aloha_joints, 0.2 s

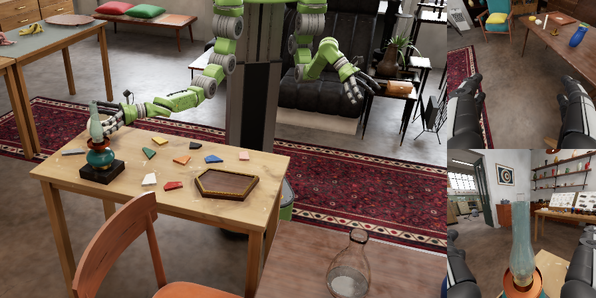R joints 41 15 42 45 93 44 -28, 544 -782 1026, 21 -98 0, -98 -21 0, 126, tips 18 -101 128, 18 102 130, -18 102 129, -18 -102 129. L joints -4 -36 78 97 115 108 -100, 551 292 1052, 68 46 -58, 55 -83 -1, 126, tips 18 74 147, 18 -74 147, -18 -74 147, -18 74 147. Torso joints 648. Base. Camera 1969 -613 1713, -84 18 -51, 20 98 2
[-0.066, -0.635, 1.368, 1.685, 2.016, 1.882, -1.750, 1.00, 0.018, 0.074, 0.147, 0.018, -0.074, 0.147, -0.018, -0.074, 0.147, -0.018, 0.074, 0.147, 0.722, 0.256, 0.739, 0.780, 1.629, 0.768, -0.496, 1.00, 0.018, -0.101, 0.128, 0.018, 0.102, 0.130, -0.018, 0.102, 0.129, -0.018, -0.102, 0.129, 0.648, 0.000, 0.000, 0.000]

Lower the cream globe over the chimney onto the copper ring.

[-0.066, -0.636, 1.367, 1.686, 2.017, 1.882, -1.750, 1.00, 0.018, 0.074, 0.147, 0.018, -0.074, 0.147, -0.018, -0.074, 0.147, -0.018, 0.074, 0.147, 0.713, 0.224, 0.764, 0.800, 1.635, 0.782, -0.515, 1.00, 0.018, -0.093, 0.134, 0.018, 0.093, 0.134, -0.018, 0.093, 0.134, -0.018, -0.092, 0.134, 0.648, 0.000, 0.000, 0.000]
